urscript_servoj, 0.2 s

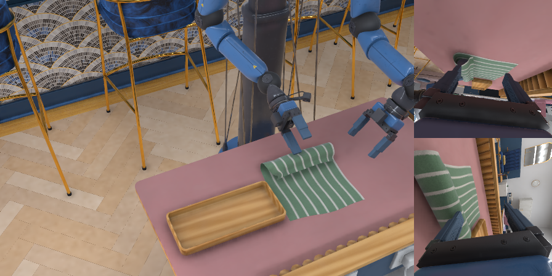R joints -17 -27 105 -61 -17 155, 451 -159 105, 94 3 -33, 33 1 94, 93. L joints -7 12 83 39 -88 -81, 512 23 92, 2 -64 -77, 100 3 1, 94. Torso joints 816. Base. Camera 1365 -814 1201, -67 26 -70, 37 93 -1
servoj([-0.2988, -0.4773, 1.8402, -1.0570, -0.2893, 2.6999]) # right
rq_move(3) # right
servoj([-0.1154, 0.2088, 1.4463, 0.6856, -1.5398, -1.4069]) # left
rq_move(1) # left
set_torso([0.816])
set_base([0.000, 0.000, 0.0000])

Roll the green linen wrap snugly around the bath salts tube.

servoj([-0.2586, -0.4055, 1.7909, -0.9114, -0.2718, 2.5423]) # right
rq_move(0) # right
servoj([-0.1153, 0.2127, 1.4402, 0.6855, -1.5390, -1.4076]) # left
set_base([0.000, 0.000, 0.0005])
